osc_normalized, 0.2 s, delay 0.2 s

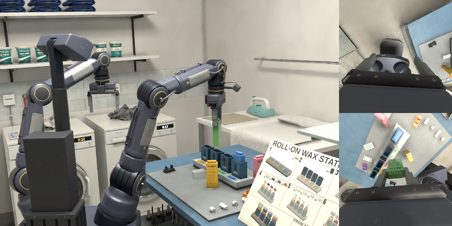R 240 -556 267, 0 0 -100, -94 33 0, 47. L 373 -55 311, 0 0 -100, 0 -100 0, 110. Base. Camera -1294 -471 622, 98 7 -20, 6 -100 -4

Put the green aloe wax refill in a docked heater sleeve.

[0.024, -0.053, -0.021, -0.011, 0.003, 0.231, 0.23, 0.000, 0.000, 0.000, 0.000, 0.000, 0.000, -1.00, 0.000, 0.000, 0.000]
